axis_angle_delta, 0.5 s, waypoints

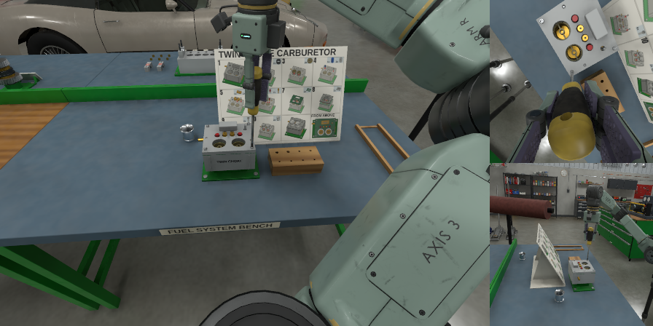R 649 90 1119, 0 0 -100, 97 -23 0, 30. Base. Head 13 45. Camera 235 18 1333, 69 15 -70, 22 -98 0

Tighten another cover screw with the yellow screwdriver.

position: 0.0 0.0 0.3; rotation: -0.06 0.18 -0.98 2.9; gripper: 2.2
base: 0.0 0.0 0.0
